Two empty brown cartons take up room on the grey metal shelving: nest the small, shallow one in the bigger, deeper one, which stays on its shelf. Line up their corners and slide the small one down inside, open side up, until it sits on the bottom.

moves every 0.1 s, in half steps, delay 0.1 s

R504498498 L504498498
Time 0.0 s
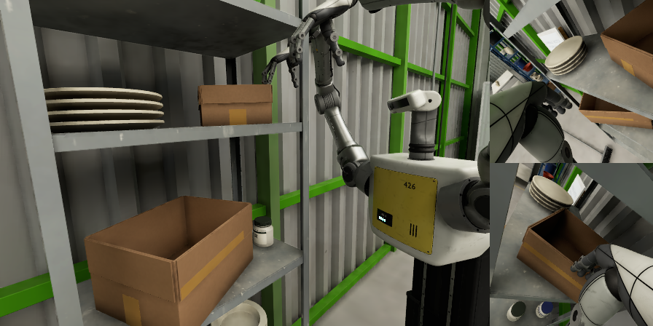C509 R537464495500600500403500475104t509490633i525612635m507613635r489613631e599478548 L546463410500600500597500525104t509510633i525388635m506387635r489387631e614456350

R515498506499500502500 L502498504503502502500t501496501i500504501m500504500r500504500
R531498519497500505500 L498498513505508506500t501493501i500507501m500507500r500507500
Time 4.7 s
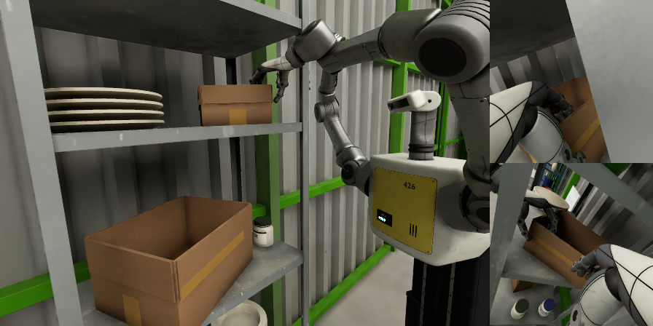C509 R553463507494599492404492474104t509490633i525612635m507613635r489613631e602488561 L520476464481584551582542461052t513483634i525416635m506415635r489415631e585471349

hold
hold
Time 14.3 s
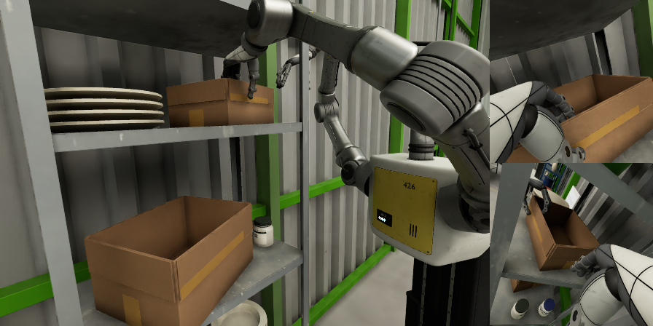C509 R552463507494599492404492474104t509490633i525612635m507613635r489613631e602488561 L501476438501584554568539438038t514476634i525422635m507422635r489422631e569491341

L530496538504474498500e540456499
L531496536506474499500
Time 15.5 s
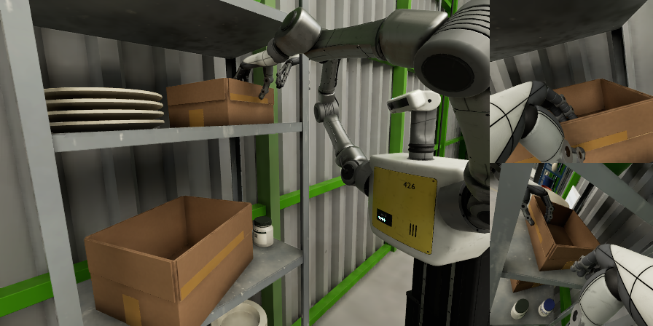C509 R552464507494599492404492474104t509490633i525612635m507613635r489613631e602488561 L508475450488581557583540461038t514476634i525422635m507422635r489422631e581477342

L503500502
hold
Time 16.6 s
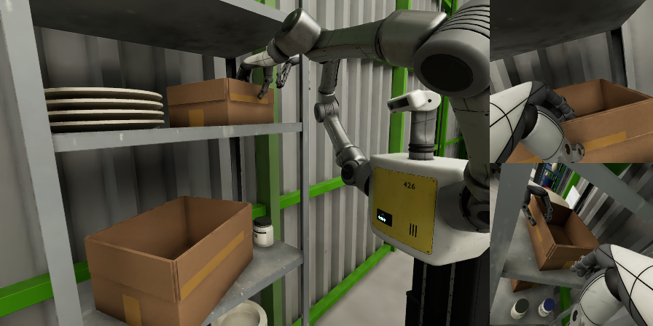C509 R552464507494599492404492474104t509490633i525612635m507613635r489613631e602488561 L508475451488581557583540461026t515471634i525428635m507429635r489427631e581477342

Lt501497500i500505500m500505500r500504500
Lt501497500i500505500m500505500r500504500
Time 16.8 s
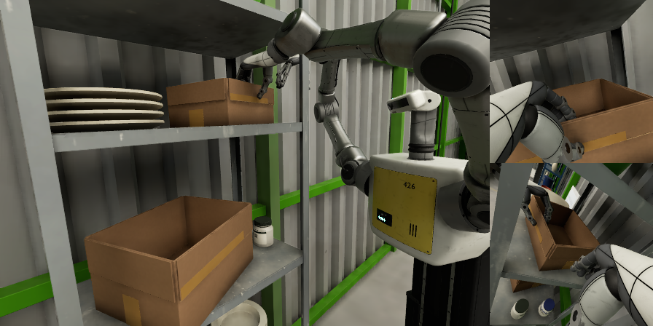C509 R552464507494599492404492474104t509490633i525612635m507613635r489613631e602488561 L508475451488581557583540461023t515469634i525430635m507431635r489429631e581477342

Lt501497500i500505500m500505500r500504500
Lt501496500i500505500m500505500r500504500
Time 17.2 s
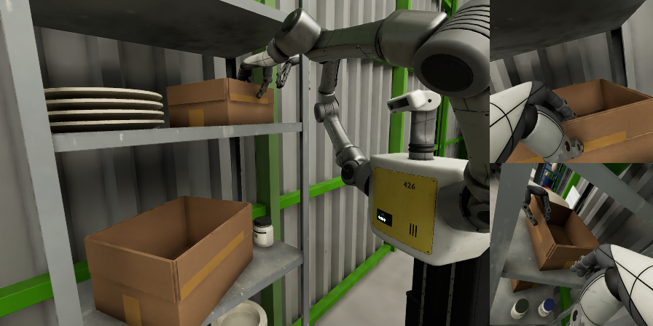C509 R552463507494599492404492474104t509490633i525612635m507613635r489613631e602488561 L508475451488581557583540461014t516467634i525436635m507437635r489434631e581477342

Li500505500m500505500r500504500
Li500505500m500505500r500504500
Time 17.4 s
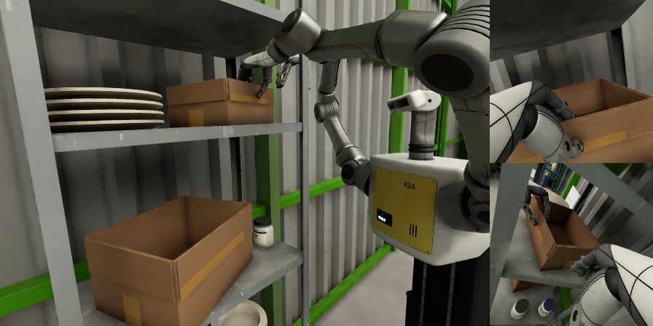C509 R552463507494599492404492474104t509490633i525612635m507613635r489613631e602488561 L508475451488581557583540461011t516468634i525439636m507441636r489437631e581477342

Lt500499500i500503500m500501500r500505500
Lt501493499i499503499m500501499r500507500
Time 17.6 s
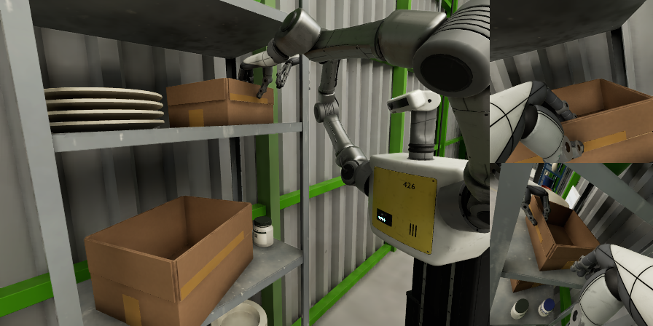C509 R552464507494599492404492474104t509490633i525612635m507613635r489613631e602488561 L508475451488581557583540461010t515468634i525442636m507444636r489439631e581477342

Lt501485496i499506497m499502498r500507500
Lt502479493i498510495m499505497
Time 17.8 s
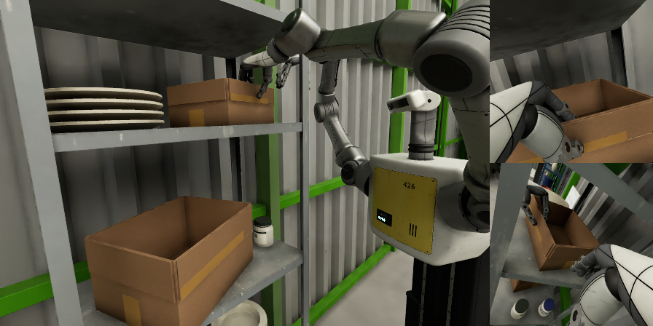C509 R552464507494599492404492474104t509490633i525612635m507613635r489613631e602488561 L508475451488581557583540461009t516468634i525442636m507443636r489442631e581477342

Lt502481493r500503499
Lt501481494i498511496m500506497r500504498
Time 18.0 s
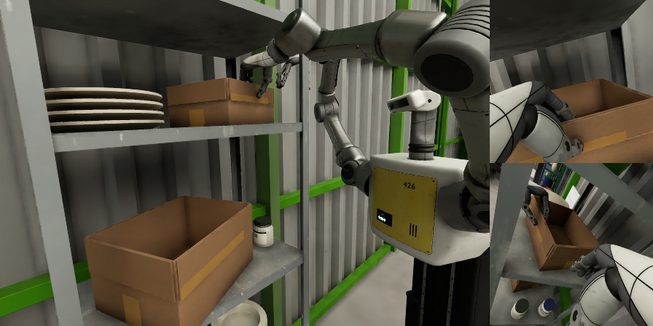C509 R552463507494599492404492474104t509490633i525612635m507613635r489613631e602488561 L508475451488582557583539461006t516465634i525442635m506444635r489444632e581477342

L505490496502500504500t501482494r500505498
L510482492505500511500t501482494r500504498
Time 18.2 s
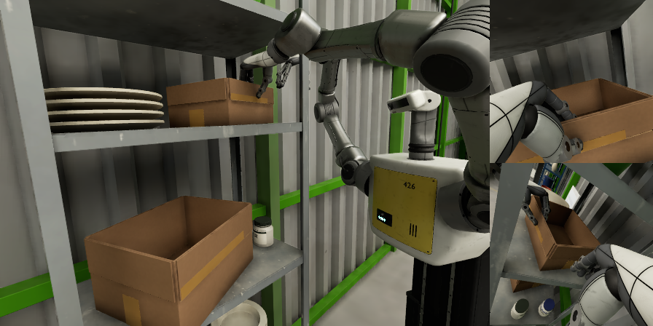C509 R552464507494599492404492474104t509490633i525612635m507613635r489613631e602488561 L508475451488582557583539461006t516465633i525442635m506444635r489445632e581477342

L513474485509500516500t501481494
L516472477510500517500t501481494m500505498
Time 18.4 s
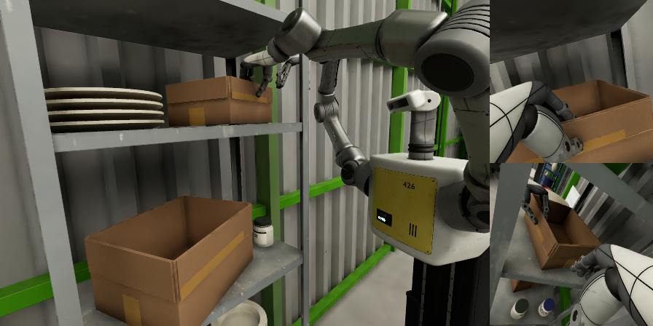C509 R552464507494599492404492474104t509490633i525612635m507613635r489613631e602488561 L508474451486581558582542461006t516465634i525442635m506445635r489446631e582477341

L518474457509502516500t501481494r500501499e521506459
L520478436509504516500t501481494e529516442
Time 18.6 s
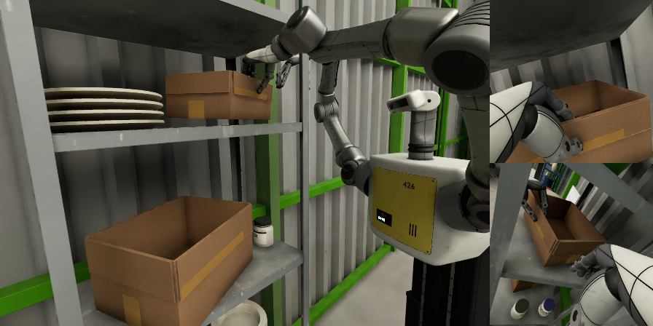C509 R552463507494599492404492474104t509490633i525612635m507613635r489613631e602488561 L510470448480577561579549463006t516465634i525442635m507445635r489446631e585477336

L521486429506506512500t501481494e525522440
L518496439505504506500t501481494
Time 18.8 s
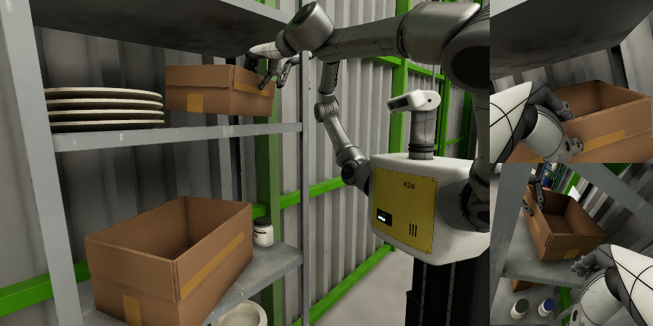C509 R552464507494599491404492474104t509490633i525612635m507613635r489613631e602488561 L511469443478575562576553463006t516465634i525442635m507445635r489446631e587478332

L512500462t501481494
L508500486502502501500t501481494
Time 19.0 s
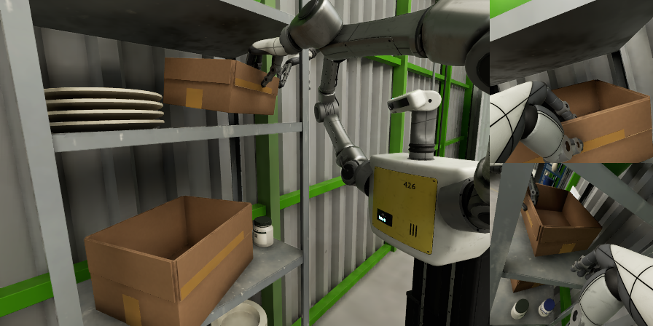C509 R553463507494599492404492474104t509490633i525612635m507613635r489613631e602488561 L512468437477573564574556463006t516465634i525442635m507445635r489446631e589480327

L504498501499502502500t501481494
Lt501481494
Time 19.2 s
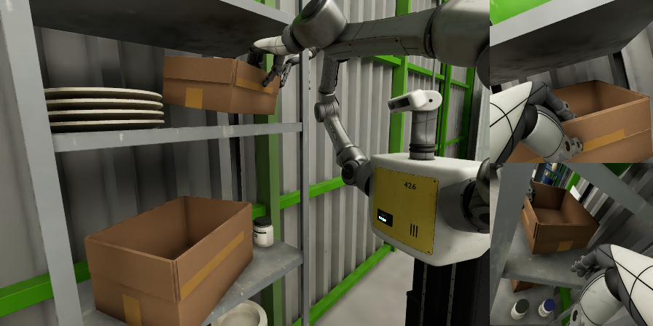C509 R552463507494599492404492474104t509490633i525612635m507613635r489613631e602488561 L513469435477573565574556463006t516465634i525442635m507445635r489446631e590481325

Lt501481494
Lt500481494
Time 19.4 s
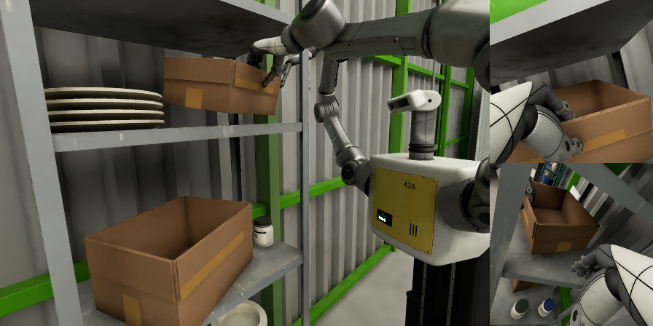C509 R552464507494599491404492474104t509490633i525612635m507613635r489613631e602488561 L513469436477573564574556462006t516465634i525442635m507445635r489446631e589481326

Lt500481494
L505498493t500481494
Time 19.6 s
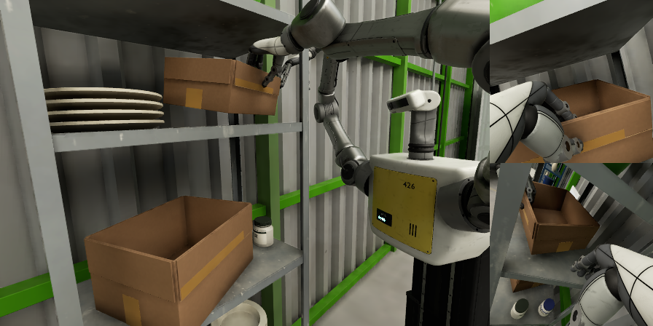C509 R552464507494599491404492474104t509490633i525612635m507613635r489613631e602488561 L513468436477573564574556462006t516465634i525442635m507445635r489446631e589481326

L503498492t500481494
Lt500481494
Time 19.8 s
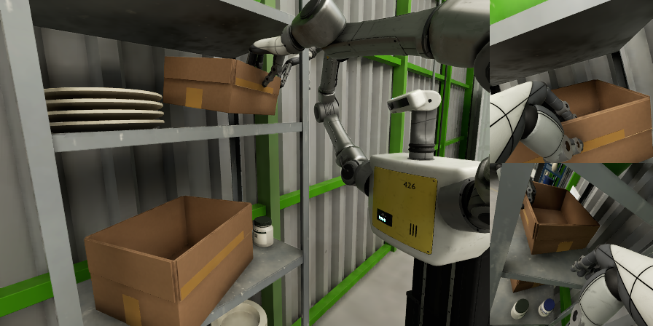C509 R552463507494599492404492474104t509490633i525612635m507613635r489613631e602488561 L513468435477573564574556463006t516465634i525442635m507445635r489446631e590481325

Lt500481494
Lt500481494
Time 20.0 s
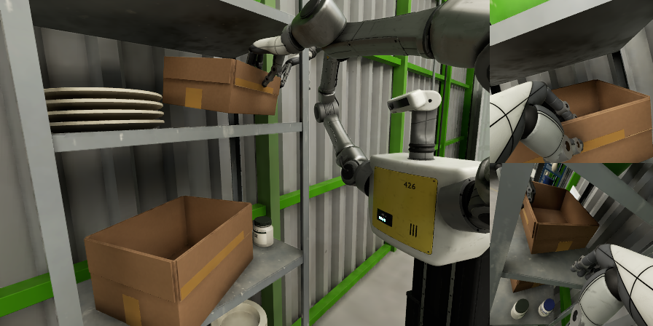C509 R552464507494599492404492474104t509490633i525612635m507613635r489613631e602488561 L512469435477573564574556463006t516465634i525442635m507445635r489446631e589482325

Lt500481494
L507498493t500481494
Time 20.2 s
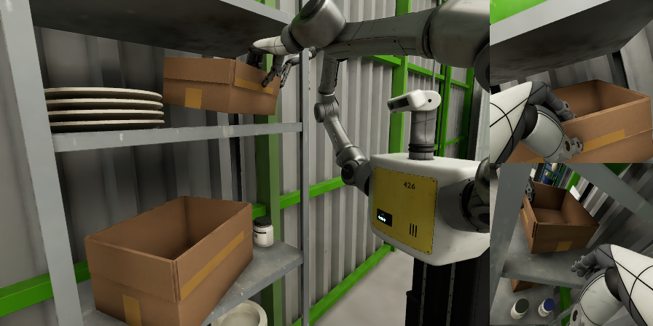C509 R552464507494599492404492474104t509490633i525612635m507613635r489613631e602488561 L512469435477573564574556463006t516465634i525442635m507445635r489446631e589482325

L516500477502504501500t500481494
L527502458503508502500t500481494
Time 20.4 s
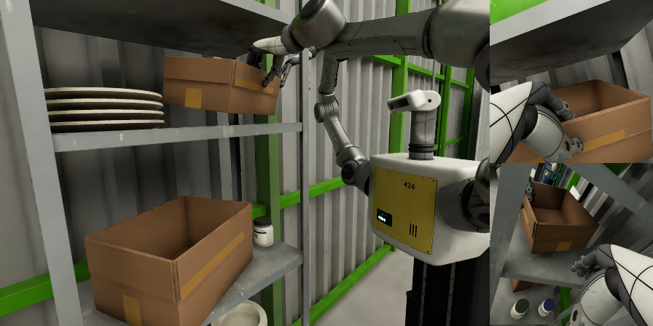C509 R552464507494599492404492474104t509490633i525612635m507613635r489613631e602488561 L513469435477573564574556463006t516465634i525442635m507445635r489446631e590482325

L540506433503512502500t500481494m499504498
L550508415503516502500t500481494
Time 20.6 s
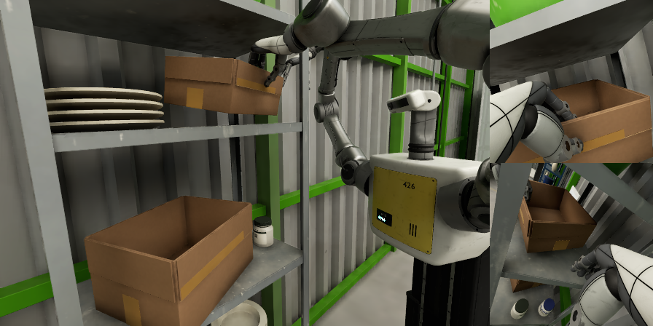C509 R552464507494599491404492474104t509490633i525612635m507613635r489613631e602488561 L516469430479572566572557461006t516465634i525442635m507445635r489445631e592486318

L558510404503518500500t500481494e531554431
L563512403502518501500t500481494e537556433
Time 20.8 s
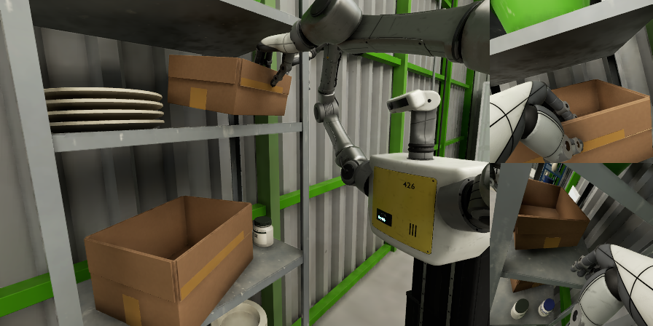C509 R552464507494599491404492474104t509490633i525612635m507613635r489613631e602488561 L519470423481572567570557458006t516465634i525442636m506445635r489446631e593489314

L565512404500516500500t500481494e542556437
L563514403499514502500t500481494e546554442
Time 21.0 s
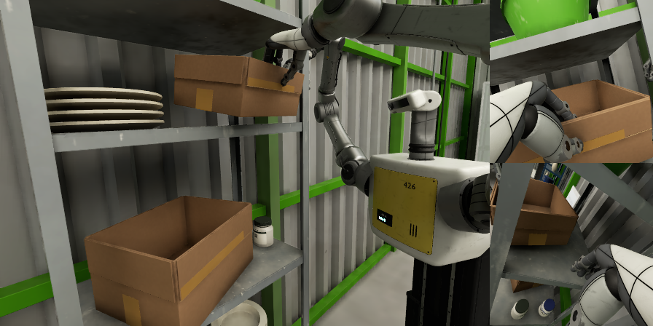C509 R552463507494599492404492474104t509490633i525612635m507613635r489613631e602489561 L527472411486571569567558454006t516465634i525442635m506445635r489445631e600497304

L562516402499512502500t499481494e553552445
L558518399500510500500t499481494e557550450
